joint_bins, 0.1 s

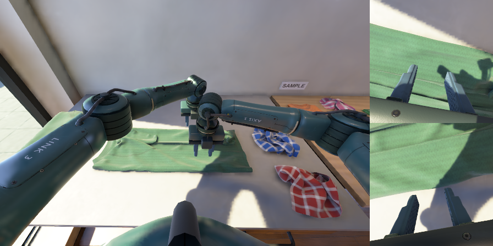R joints 77 27 -85 100 -102 90 73, 436 -67 910, 1 1 -100, 0 -100 -1, 42. L joints 85 -9 -97 37 85 -75 -132, 607 -39 906, 17 -1 -99, 1 -100 1, 44. Torso joints 405. Base. Head 0 41. Camera 113 1 1341, 75 0 -66, 0 -100 0

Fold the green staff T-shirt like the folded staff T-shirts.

128 127 128 126 128 128 128 98 128 129 128 128 128 128 127 103 128 128 122 128 128 128
